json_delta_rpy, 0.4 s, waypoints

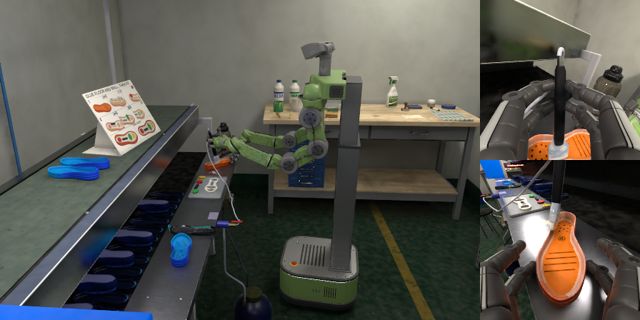R 611 -77 31, 36 87 -35, 92 -39 0, 103, tips 18 -57 146, 18 62 147, -18 47 147, -18 -44 147. L 660 25 180, 73 -68 -11, -66 -73 19, 9, tips 18 12 145, 18 -13 145, -18 -14 146, -18 13 146. Base. Camera -47 2258 869, 22 -92 -33, -97 -23 -1

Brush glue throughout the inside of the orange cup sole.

{"right": {"position": {"x": 0.1, "y": 0.1, "z": 0.0}, "rotation": {"roll": -0.1, "pitch": 0.0, "yaw": 0.0}, "index": {"index_x": 0.0, "index_y": -0.7, "index_z": -0.1}, "middle": {"middle_x": 0.0, "middle_y": -1.9, "middle_z": 0.0}, "ring": {"ring_x": 0.0, "ring_y": 2.0, "ring_z": 0.0}}, "left": {"position": {"x": 4.9, "y": 10.9, "z": 0.4}, "rotation": {"roll": 1.7, "pitch": -0.8, "yaw": 0.1}, "grip": 0.00, "thumb": {"thumb_x": 0.0, "thumb_y": -22.1, "thumb_z": -12.0}, "index": {"index_x": 0.0, "index_y": 34.4, "index_z": -20.3}, "middle": {"middle_x": 0.0, "middle_y": 32.8, "middle_z": -18.9}, "ring": {"ring_x": 0.0, "ring_y": -32.0, "ring_z": -18.7}}, "base": {"forward": 0.0, "left": -0.1, "turn_left": 0.0}}
